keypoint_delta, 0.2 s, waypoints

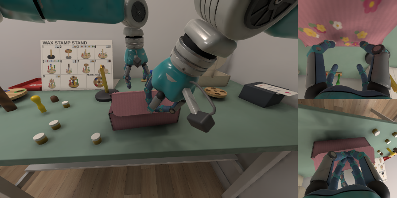R 14 142 208, -35 87 35, -76 -48 44, 1, tips 0 -7 121, 8 0 123, 0 7 122, -8 0 123. L -48 141 394, -1 99 16, -58 12 -81, 79, tips 0 47 124, 46 0 123, 0 -46 123, -46 0 123. Base. Head -3 30. Camera 1108, 0 50 87, 100 0 0

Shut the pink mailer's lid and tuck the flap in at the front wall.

R492527469491482534498483527t500502499i498500499m500496498r503500499 L498507514495501498502500504t500500500i500500500m500500500r499500500 B500500500
